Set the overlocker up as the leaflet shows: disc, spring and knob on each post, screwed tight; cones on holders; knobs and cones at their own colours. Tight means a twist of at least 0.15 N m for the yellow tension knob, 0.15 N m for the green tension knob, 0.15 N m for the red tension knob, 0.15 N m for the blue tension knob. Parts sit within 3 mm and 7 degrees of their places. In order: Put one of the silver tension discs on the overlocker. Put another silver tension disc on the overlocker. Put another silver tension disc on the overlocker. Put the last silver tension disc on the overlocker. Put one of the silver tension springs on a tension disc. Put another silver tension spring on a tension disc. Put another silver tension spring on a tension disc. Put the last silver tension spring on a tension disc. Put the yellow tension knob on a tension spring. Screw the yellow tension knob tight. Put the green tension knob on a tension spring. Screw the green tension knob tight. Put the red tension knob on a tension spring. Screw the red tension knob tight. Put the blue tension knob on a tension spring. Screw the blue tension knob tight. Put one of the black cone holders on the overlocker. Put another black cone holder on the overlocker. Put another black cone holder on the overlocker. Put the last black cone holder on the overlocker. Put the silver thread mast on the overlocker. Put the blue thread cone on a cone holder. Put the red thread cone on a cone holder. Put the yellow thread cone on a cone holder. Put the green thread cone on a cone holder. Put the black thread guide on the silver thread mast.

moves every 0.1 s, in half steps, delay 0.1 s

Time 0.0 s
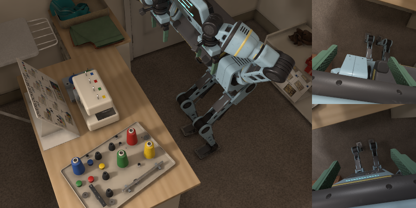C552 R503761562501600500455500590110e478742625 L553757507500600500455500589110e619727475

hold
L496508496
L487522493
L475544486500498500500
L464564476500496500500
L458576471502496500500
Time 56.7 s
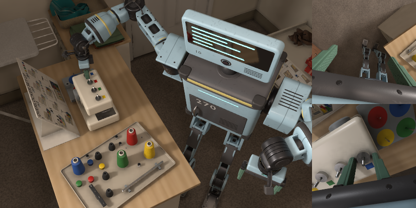C552 R411805536501600500480500598036e475730574 L584759366500600500410500544110e659694388

R509422487e514488505
R520420473500500500494e512484503
R538440445e508484499
R557470418500502500500e500488496
R566500401e487496491
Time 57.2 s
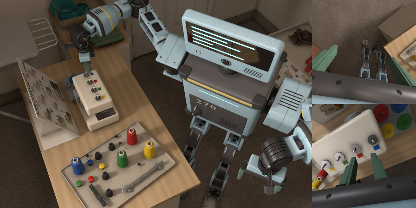C552 R418788527501600500480500598030e478727575 L584759366500600500410500544110e659694388

R569516397500502500500e475502486
R569530397
R567538397
R563544398500502500500
R561548398
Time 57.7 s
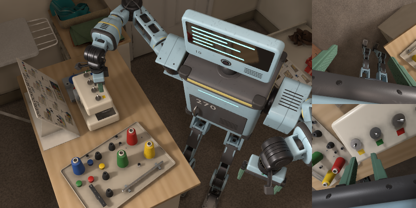C552 R437796497500600501482499598030e466729567 L584759366500600500410500544110e659694388

R559552400498502500500
R557556400
R552566404
R546576411498502500500
R535590425
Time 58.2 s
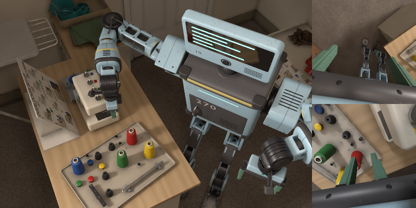C552 R451811474500600501483499598030e449740552 L584759366500600500410500544110e659694388

R522604440
R512612463500502500500
R505608482
R500588494
R498564498
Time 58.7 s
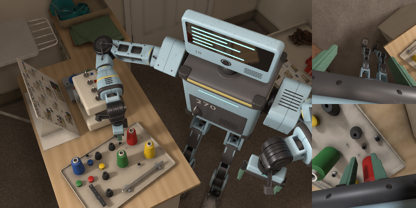C552 R456838462500600501484499599030e440759534 L584759366499600500410500544110e659694388

R498532500
R500510502
hold
hold
hold
Re496486496
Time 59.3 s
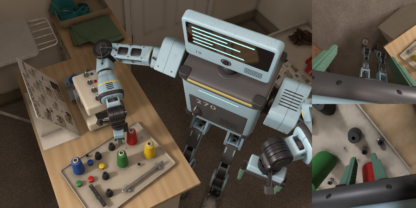C552 R456845462500600501484499599030e440763533 L584759366499600500410499544110e659694388

R498500498
R498498498
Re496486496
hold
hold
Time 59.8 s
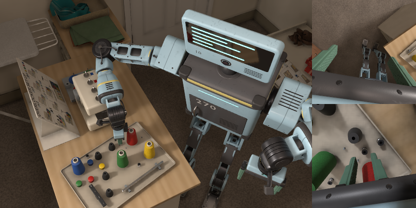C552 R456845462500600501484499599030e439760532 L584759366499600500410500544110e659694388

Re498490494
hold
Re496484494
hold
Re497490492
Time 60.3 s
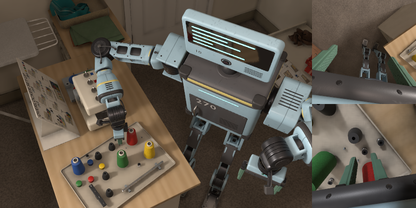C552 R455845462500600501484499599030e439757530 L584759366499600500410500544110e659694388

hold
R500500498e496486494
Re495484492
R500500498498500500500e497486490
Re497484492
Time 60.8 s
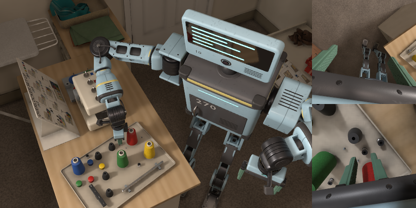C552 R455844462500600500484500599030e438754528 L584759366500600500410500544110e659694388

hold
Re497484488
hold
Re497488492
hold
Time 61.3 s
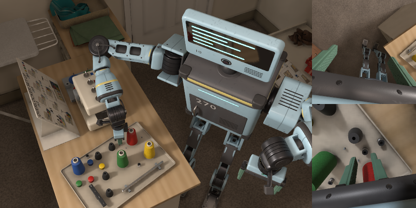C552 R455844462500600500484500599030e437750526 L584758366499600500410500544110e659694388

R500498500
hold
hold
R498528502
R496552504e497522482
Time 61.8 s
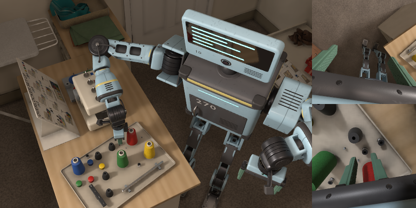C552 R455844462500600500484500599030e437750526 L584759366499600500410500544110e659694388

R498554504e497526484
R500540502e499524486
R500520500
R500506500
hold
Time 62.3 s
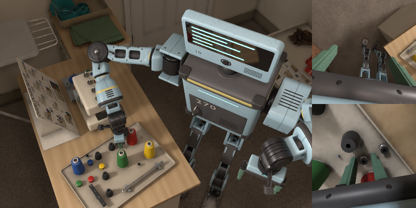C552 R455855463500600500484500599030e436754522 L584759366499600500410500544110e659694388

R500500500500500500493
hold
hold
R500500500500500500493
hold
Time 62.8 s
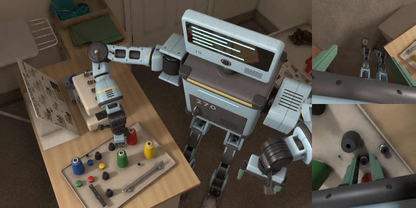C552 R455855463500600500484500599023e436754522 L584759366499600500410500544110e659694388

R500500500500500500494
hold
R500500500500500500494
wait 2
R500474500500500500504e505502522
R498446502e511500541
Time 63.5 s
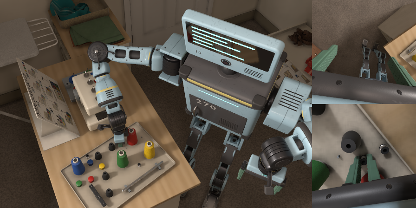C552 R455855463500600500484500599014e436754522 L584759366499600500410500544110e659694388

R492422507e516496553
R487406509
R479396513502498500500
R471392520
R464394528
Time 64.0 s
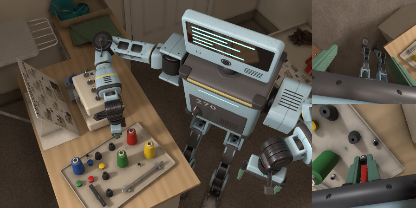C552 R451831465500600500484500599014e442752540 L584759366499600500410499544110e659694388

R458398537500498498500
R455406545
R451412553502498500500e531512550
R448420564502498500500e533518548
R449430574502498500500e537520550
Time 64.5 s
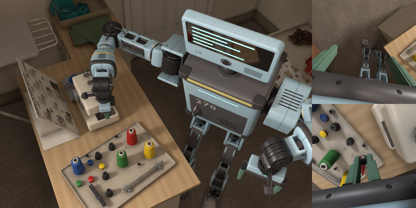C552 R441807475501600500482500598014e449753552 L584759366499600500410499544110e659695388

R455442581500498500500e541518547
R463462583502498500500e541512545
R474486566502498500500e537502540
R485504545
R492508525
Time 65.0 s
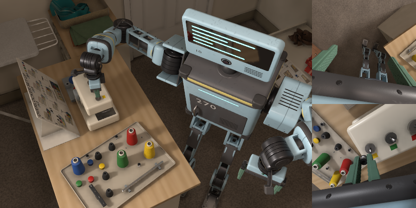C552 R431794495501600500480501598014e460756564 L584758366499600500410499544110e659694388

hold
hold
hold
R502508498
R502514496
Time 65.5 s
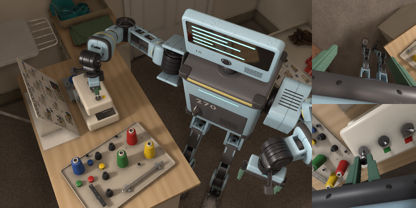C552 R430796498501600500480500598014e461756566 L584759366499600500410500544110e659694388

R502514498
R500510498
R500510500
R500508500
hold
